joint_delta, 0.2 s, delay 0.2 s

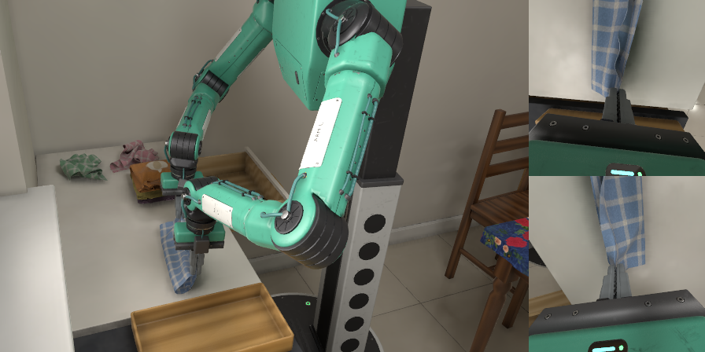R joints 31 24 -77 102 32 -85 -21, 404 -46 837, 7 0 -100, 100 7 7, 2. L joints 37 46 -85 112 37 -72 -15, 391 198 838, 9 0 -100, -100 -3 -9, 2. Torso joints 838. Base. Camera 506 1152 1633, -24 -84 -49, -97 23 7

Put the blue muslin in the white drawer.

R534516519541540457478499 L528502516551534441543499 B500500500
